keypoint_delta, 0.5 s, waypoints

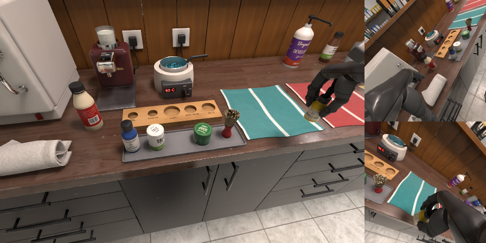R 334 258 329, 0 100 0, -4 0 100, 24, tips 15 24 125, 24 63 125, 7 65 126, -10 43 56, -22 42 50. L -392 180 159, 0 100 0, -28 0 -96, 96, tips 15 12 123, 21 -106 124, 4 -106 125, -13 -107 122, -28 -104 102. Base. Head -11 39. Camera 1334, 1 69 72, 100 -2 0

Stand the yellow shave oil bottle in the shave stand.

R484510499502500513498500483t502515497i499492498m500494498r500500500l500500500 L500500500500500500500500500 B500500500
